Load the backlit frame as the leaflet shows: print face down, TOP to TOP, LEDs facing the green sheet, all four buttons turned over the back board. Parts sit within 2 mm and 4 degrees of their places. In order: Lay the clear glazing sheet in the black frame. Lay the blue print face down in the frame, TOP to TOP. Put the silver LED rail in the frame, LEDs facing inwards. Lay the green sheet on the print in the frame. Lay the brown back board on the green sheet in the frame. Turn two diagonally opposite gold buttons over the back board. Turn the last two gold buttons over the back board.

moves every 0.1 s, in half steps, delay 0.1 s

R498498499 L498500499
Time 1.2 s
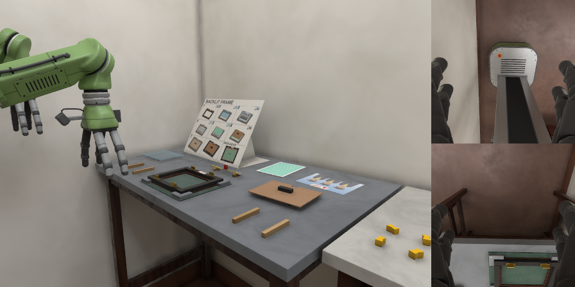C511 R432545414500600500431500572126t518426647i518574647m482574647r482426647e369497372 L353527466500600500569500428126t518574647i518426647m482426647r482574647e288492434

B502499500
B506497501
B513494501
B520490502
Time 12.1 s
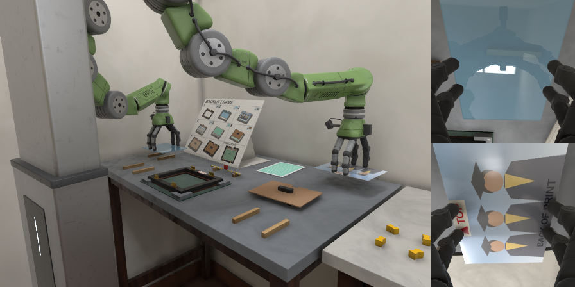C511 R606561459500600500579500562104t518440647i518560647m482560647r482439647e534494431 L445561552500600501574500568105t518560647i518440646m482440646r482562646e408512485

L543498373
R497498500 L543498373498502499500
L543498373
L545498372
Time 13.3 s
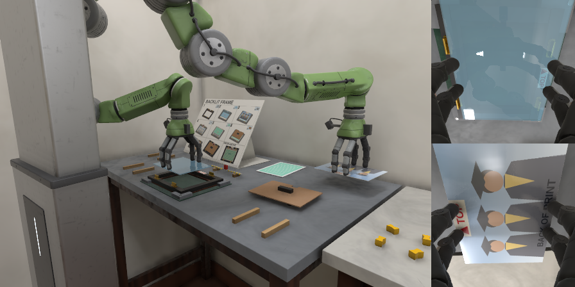C511 R606562459500600500579500562104t518440647i518560647m482560647r482439647e534493431 L472562479499600501575500566104t518560647i518440646m482440646r482562646e397516474

L504530483
L499522494
hold
L500502500
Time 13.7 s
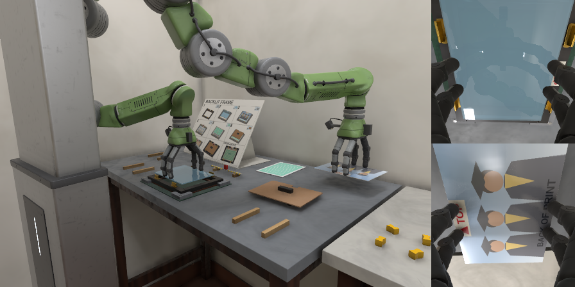C511 R606562459500600500579500562104t518440647i518560647m482560647r482439647e534493431 L473568477499600500575500566104t518560647i518440646m482440646r482562646e397518474

hold
L497500500
hold
L497502500
L498504499
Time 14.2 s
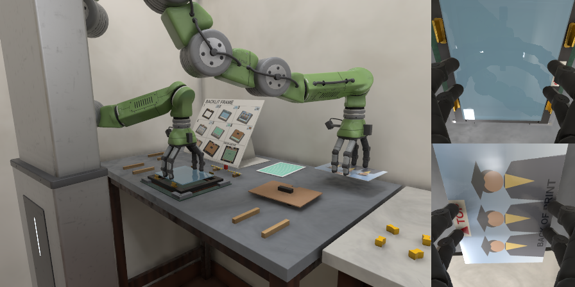C511 R606562459500600500579500562104t518440647i518560647m482560647r482439647e534493431 L473568477500600500575500566104t518560647i518440646m482440646r482562646e397518474

L498506499
L500510497
L500512497
L498510499
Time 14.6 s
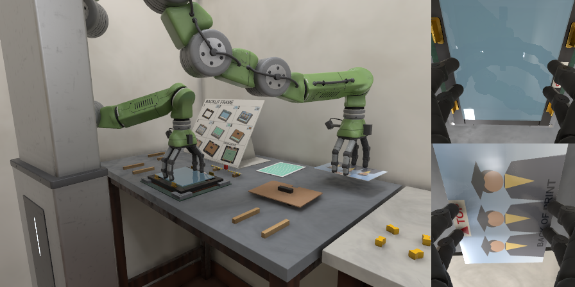C511 R606562459500600500579500562104t518440647i518560647m482560647r482439647e534493431 L473570477500600500575500566104t518560647i518440646m482440646r482562646e397519474

L497508500
L497506500i500551494r500447494
Lt500475501i500539499m500540499r500459499
Lt500490501i500516502m500516502r500482502
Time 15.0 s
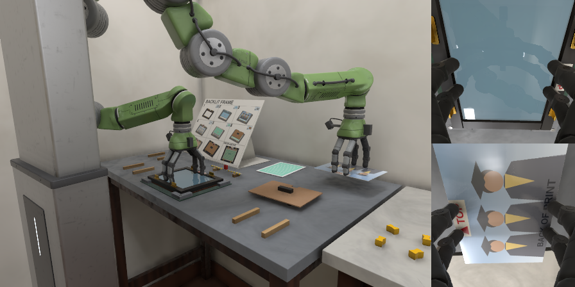C511 R606562459500600500579500562104t518440647i518560647m482560647r482439647e534493431 L473571477500600500575500566104t518560647i518440646m482440646r482562646e397519474

Lt500501500i500499501m500499501r500499501
Lt500502499i500497500m500497500r500501500
Li500496500m500497500
Li500496499m500496499r500502500
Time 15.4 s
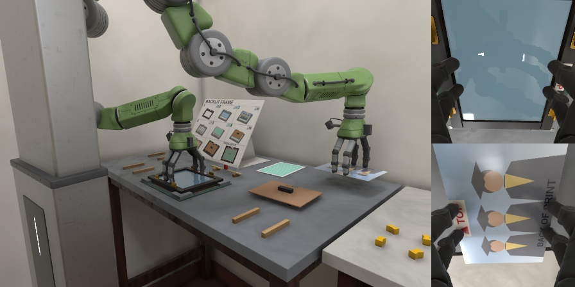C511 R606562459500600500579500562104t518440647i518560647m482560647r482439647e534493431 L474571477500600500575500566105t518561647i518440647m482440647r482562647e397519474

L496494499t500502500i500495499
L496484499t500503500m500495499
L497466500i500495499r500502500
L497450500t500501500i500499500m500499500
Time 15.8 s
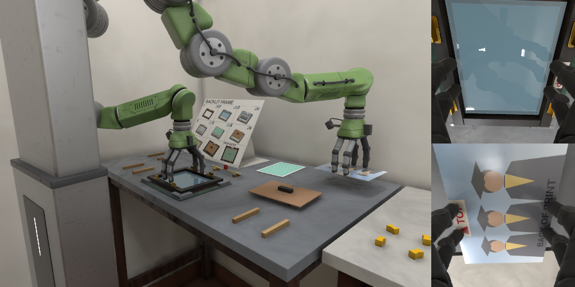C511 R606562459500600500579500562104t518440647i518560647m482560647r482439647e534493431 L473568477500600500575500566112t518564646i518436646m482436646r482563647e397518474

L497450500t500499500i500501500m500501500r500499500
L498462499i500502500m500502500r500499500
L497480500
hold
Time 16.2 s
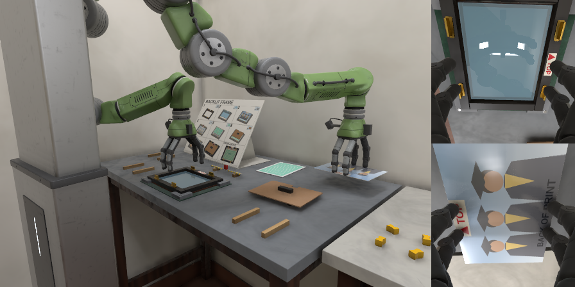C511 R606562459500600500579500562104t518440647i518560647m482560647r482439647e534493431 L473560477500600500575500566110t518563646i518437646m482437646r482563647e398516474

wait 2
L498500499
R496498499 L499500502t500498500i500503500m500504500r500498500
R489498501500492500500 L501500508500490500500t500492500i500509500m500509500r500492500
R478496505500482500500 L504498521500478500500t500489500i500512500m500513500r500488500
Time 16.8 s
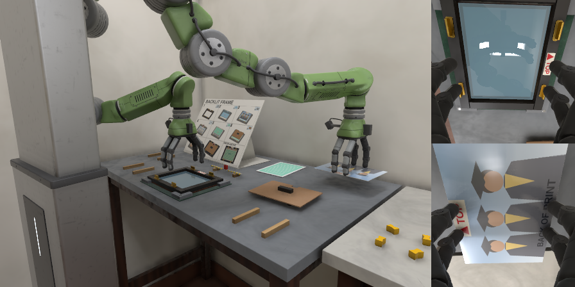C511 R605562459500600500579500562104t518440647i518560647m482560647r482439647e534494431 L473560477500600500575500566107t518562646i518439646m482439646r482562647e399516474

R460496509500466500500 L510498539500458500500t500490500i500512500m500513500r500488500
R444496512500452500500 L515498558500442500500t500493500i500512500m500513500r500488500
R433496513500440500500 L519498569501428498500t500495500i500512500m500513500r500488500
R429494515500434500500e445512494 L519498575501422498500t500495500i500512500m500513500r500488500
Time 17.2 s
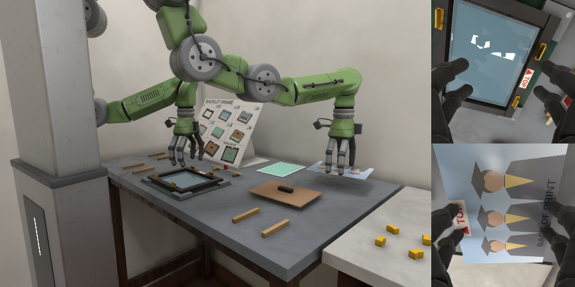C511 R595561461500600500554500584104t518440647i518560647m482560647r482439647e524498430 L477560488500600499542501591078t518549646i518455646m482456646r482546647e404517475

R426496515499432502500e445508494 L521496579501418498500t500494500i500512500m500512500r500488500
R428496516499432502500 L523496580502418501500t500492500i500512500m500512500r500488500
R427498518500434503500 L522498577502418501500t500491500i500512500m500512500r500488500
R428496516502434501500 L524496576503420500500t500489500i500512500m500511500r500488500
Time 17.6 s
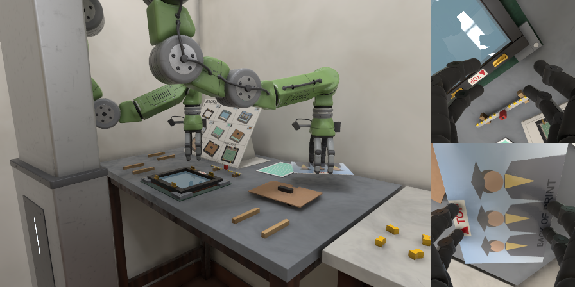C511 R580560464500600500507500600104t518440647i518560647m482560647r482439647e512500428 L482559505499600499484501599056t518541646i518469647m482471646r482532647e413517478

R426496515500432500500 L521496573501424498500t500488500i500505500m500505500r500495500
R426494515500432500500 L517496565501432498500t500488500i500505500m500504500r500494500
R423496515499432502500 L511498547501450498500t500488500i500503500r500496500
R421496516499432502500 L507498529503468500500t500495498i500511497m500511497r500488497
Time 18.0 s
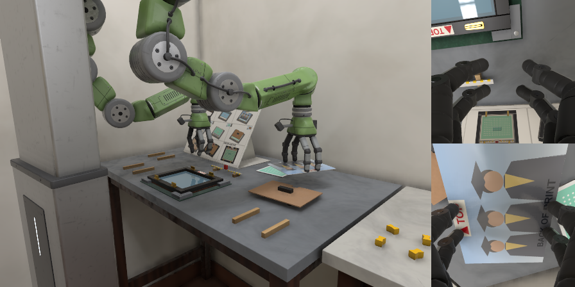C511 R567560467501600500465500594104t518440647i518560647m482560647r482439647e503502426 L486559518500600499442500582037t518528647i518476646m482477646r482525647e419518483

R412496514499432502500 L503498513502484501500t500499500i500502500m500501500r500498500
R402498513500432503500 Lt500497499i500503499m500503499r500496499
R387500512502432501500 Lt500487497i500514495m500513495r500486495
R379498513502434501500 Lt500500501i500498501m500497501r500503501
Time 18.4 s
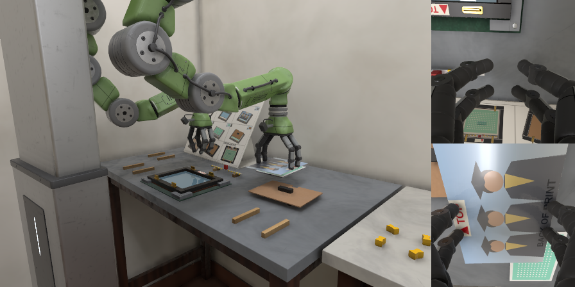C511 R545559470500600500420500560104t518440647i518560647m482560647r482439647e487502419 L486559520499600500434500575021t518520645i518483645m482483645r482516645e422517485

R376498513499434502500 Lt500502502i500495502
R376500513499432502500 Lt500505502r500510503
R376500513500432503500
R376500513500434503500
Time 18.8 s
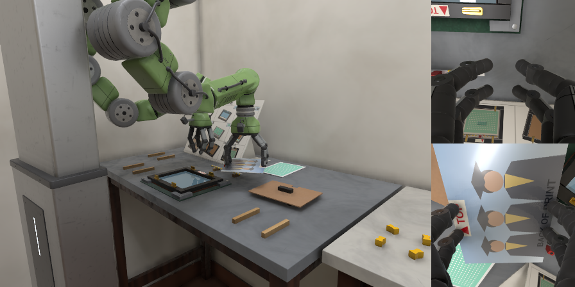C511 R519559473500600500401501516104t518440647i518560647m482560647r482439647e477501409 L486559520499600500434500575027t518522647i518479647m482479646r482521647e422517485

R376500513502432501500e486506457
R375500512502432501500e496516463
R375500512500434503500e506512474
R376502513500434503500e513512487 Le502498501
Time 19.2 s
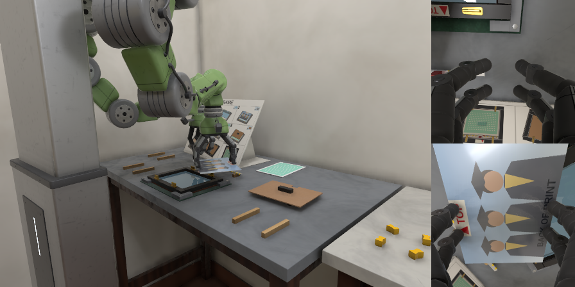C511 R497559475501600500404501473104t518440647i518560647m482560647r482439647e475503402 L486559520499600500434500575027t518521646i518478647m482478646r482522647e422518485

R392508513500442503500e515518497 Le500494500
R410518510500452503500
R441530506500468503500
R466538504500484503500
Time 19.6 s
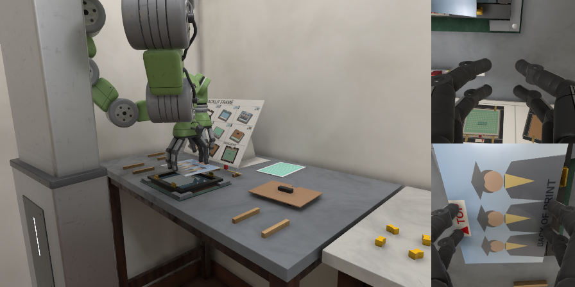C511 R476562477500600500422500438104t518440647i518560647m482560647r482439647e477505400 L486559520499600500434500575027t518521646i518478647m482478646r482522647e422518485

R486532501
R496522499500500500500
R498510499
R498504499
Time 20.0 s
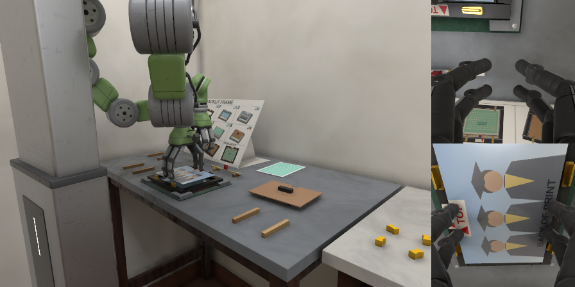C511 R473568477500600500424500434104t518440647i518560647m482560647r482439647e478508401 L486559520499600500434500575027t518521646i518478647m482478646r482522647e422518485

hold
hold
R497502500
R497504500
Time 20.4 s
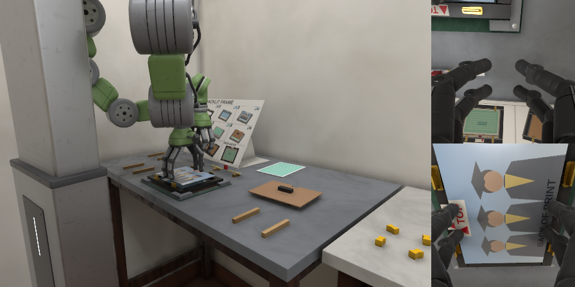C511 R473568477500600500424500435104t518440647i518560647m482560647r482439647e478508401 L486559520499600500434500575027t518521646i518478647m482478646r482522647e422518485

R496510499
R496512499500498500500
R497510500
R498506499t500532500i500451496m500451496r500550496
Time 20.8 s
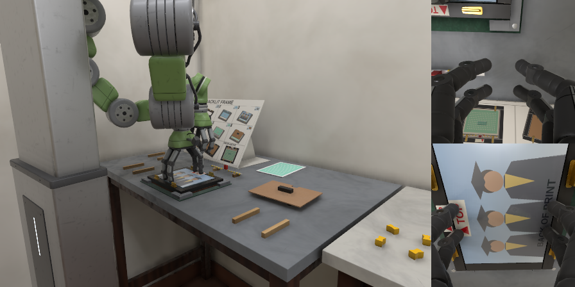C511 R473570477500600500425500434104t518440647i518560647m482560647r482439647e478509401 L486559520499600500434500575027t518521646i518478647m482478646r482522647e422518485

R498504499t500524501i500462499m500463499r500539500
Rt500509501i500485502m500485502r500516502
Rt500499500i500501500m500501500r500501501
Rt500497499i500503499m500503499r500499499
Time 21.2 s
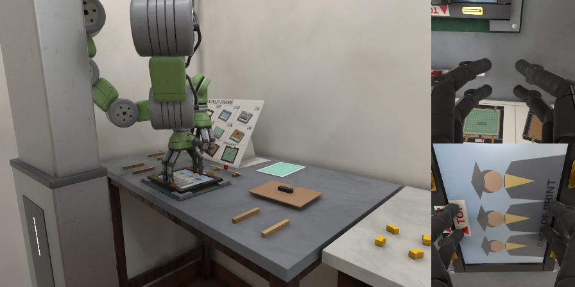C511 R473571478500600500425500434105t518440647i518560647m482560647r482439647e478509401 L486559520499600500434500575027t518521646i518478647m482478646r482522647e422518485

Rm500503499r500498499
Rm500503499
R498492499t500497499m500503499
R498484499t500496499m500504499r500498500
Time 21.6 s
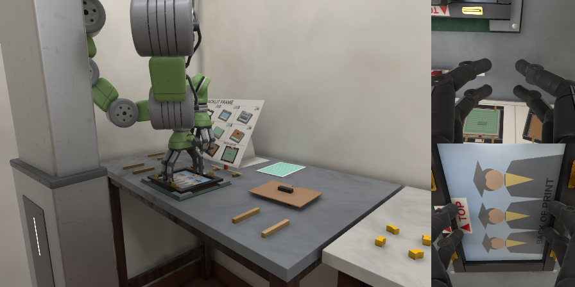C511 R473571478500600500425500434106t518439647i518561647m482561647r482438646e478509401 L486559520499600500434500575027t518521646i518478647m482478646r482522647e422518485

R498466499r500499500
R498450499t500500501m500501500
R498450499t500501500m500499500
R498462499
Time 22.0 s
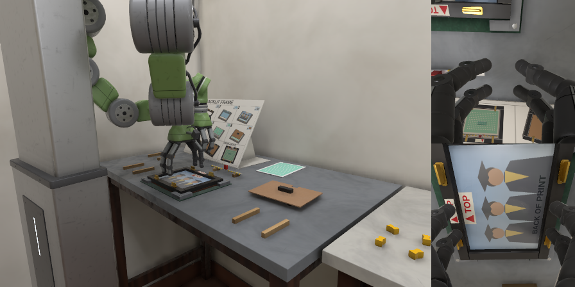C511 R473562478500600500425500434111t518436647i518563646m482564646r482437646e478506401 L486559520499600500434500575027t518521646i518478647m482478646r482522647e422518485

R498480499t500501500
hold
hold
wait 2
R513498503500508500500t500503500i500499500m500498500r500501500
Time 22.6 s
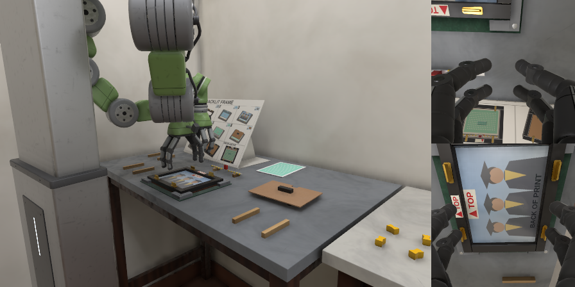C511 R473560478500600500425500434110t518437647i518563646m482563646r482437646e478505401 L486559520499600500434500575027t518521646i518478647m482478646r482522647e422518485

R532498508500516500500t500508501i500486502m500486502r500514502
R559500519500530500500t500501500i500497500m500497500r500503500
R585500528501540498500t500504500i500491501m500491501r500508501
R605498536501550498500t500514500i500479500m500478500r500521500
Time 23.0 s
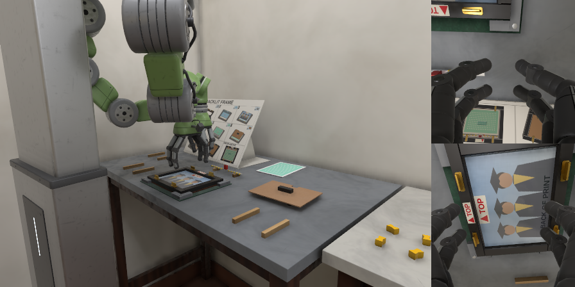C511 R482560481499600500416499446099t518442647i518556647m482556647r482444647e477506406 L486559520499600500434500575027t518521646i518478647m482478646r482522647e422518485

R614498538501556498500t500499500i500500499m500500501r500501500
R619498540501558498500t500496499i500508499m500508499r500493499
R621498538500558497500t500491499 L501498498
R621496538500556497500 L509498492
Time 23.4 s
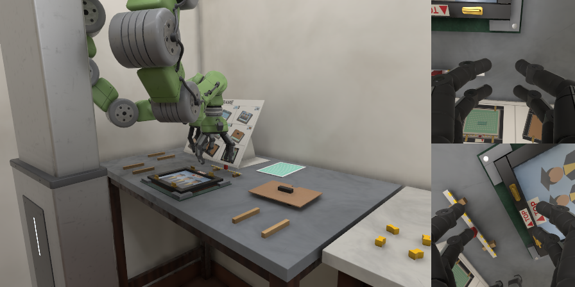C511 R506560489499600500401499483095t518443647i518554647m482554648r482446647e481507419 L486559521499600500434500575027t518521646i518478647m482478646r482522647e422518485

R619498540500556497500 L524498483
R619498540501558498500 L547498471
R619496540501558498500e566482568 L568496457
R622496540500558497500 L583494449
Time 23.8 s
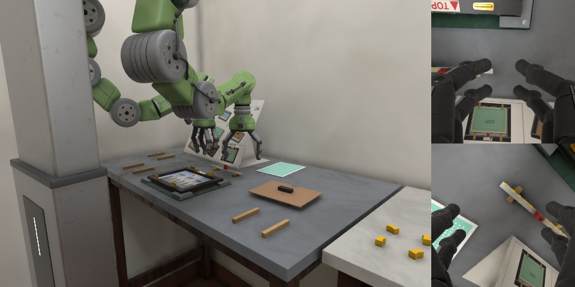C511 R531560498499600500403499524102t518441646i518558647m482558647r482442647e493505434 L493559517499600500434499575027t518521646i518478647m482478646r482522647e428517485

R619498540500556497500 L584496447
R612500536501554498500 L572502455
R599506534503550497500 L553510466500500497500
R572514525501538496500 L529512480
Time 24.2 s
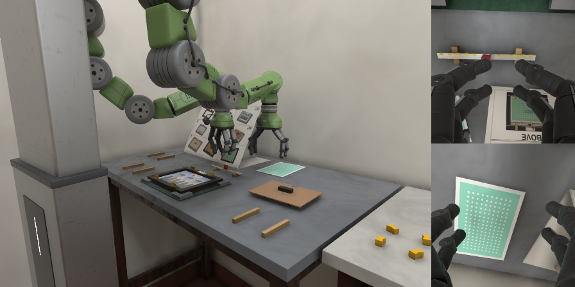C511 R555560506498600499420499560102t518441646i518559647m482558647r482441647e509500448 L510559507499600500434499575027t518521646i518478647m482478646r482522647e439515485

R545522518501524496500 L509510492
R519522508501512498500 L497506497
R503518503 L496500499
R497510500501500498500
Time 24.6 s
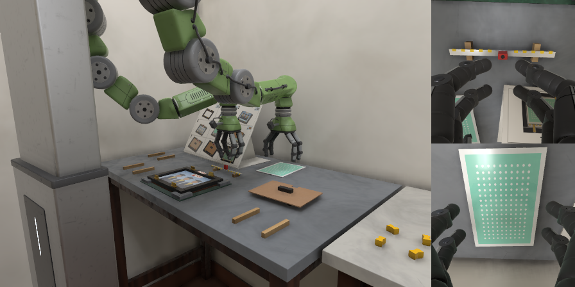C511 R564564509499600499430500571102t518441646i518559647m482558647r482441647e514498451 L513561505499600500434500575027t518521646i518478647m482478646r482522647e440515485

hold
hold
hold
hold
hold
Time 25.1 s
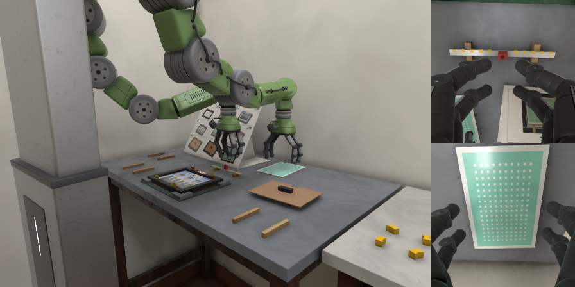C511 R564566509500600500430500571102t518441646i518559647m482558647r482441647e514499451 L513561505500600500434500575027t518521646i518478647m482478646r482522647e440515485

R496498499
L497498500
hold
R497496500
hold
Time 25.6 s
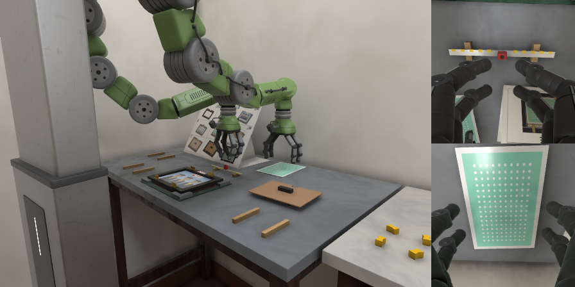C511 R564566509500600500430500571102t518441646i518559647m482558647r482441647e513499451 L513561505500600500434500575027t518521646i518478647m482478646r482522647e440515485

hold
R498506499 L498506499
R498514499 L498514499
R496526499 L500526497
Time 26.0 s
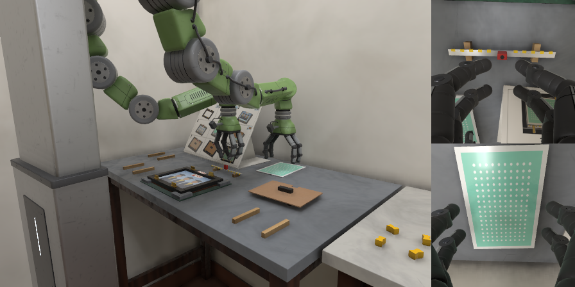C511 R564567509500600500430500571102t518441646i518559647m482558647r482441647e513499451 L513563505500600500434500575027t518521646i518478647m482478646r482522647e440515485

R497534500 L501532498
R497534497 L500532500
R498524499 L497526500
R498516499 L497516500
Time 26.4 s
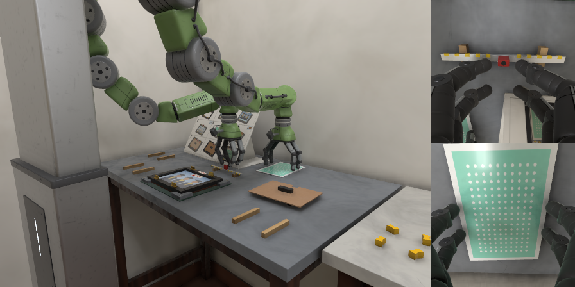C511 R564574510499600500430500571102t518441646i518559647m482558647r482441647e514501452 L513569505500600500434500575027t518521646i518478647m482478646r482522647e440517485

R497508500 L496508499
L498502499
hold
R497504497m500501500
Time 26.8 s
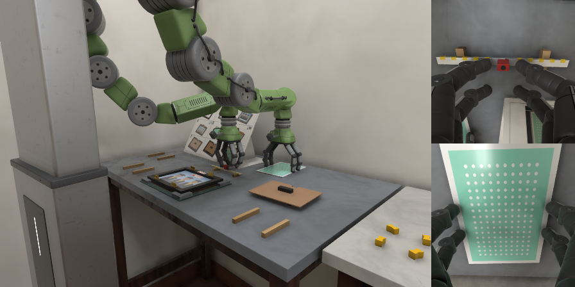C511 R564575510500600500430500571102t518441646i518559647m482558646r482441646e514501452 L513570505500600500434500575027t518521646i518478647m482478646r482522647e439517485

Rt500505500i500497500m500497500r500503500 Lt500498500i500503500m500502500r500497500
Rt500507500i500491500m500491500r500509500 Lt500492500i500505500m500508500r500495500
Rt500509500i500489500m500489500r500511500 Lt500490500i500505500m500510500r500495500
Rt500508500i500494500m500494500r500506500 Lt500496500i500505500m500505500r500495500
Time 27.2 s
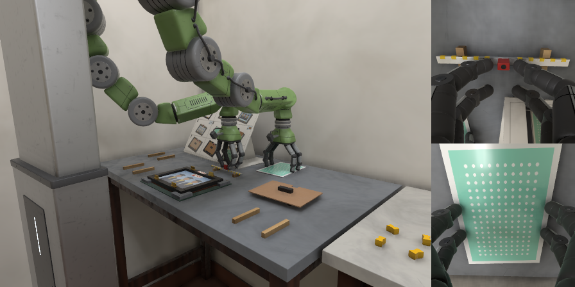C511 R564575510500600500430500571095t518445646i518556646m482556646r482443646e514501452 L513570505500600500434500575017t518515646i518482647m482484647r482518647e439517485

Rt500504501i500490501m500490501r500510501 Lt500497500i500505500m500505500r500495500
Rt500517501i500472500m500471500r500529500 Li500505500m500502500r500495500
Rt500529498i500454494m500454494r500546494 Lt500491497i500512495m500512495r500489495
Rt500533497i500449491m500449491r500551492 Lt500483492i500522488m500523488r500479489
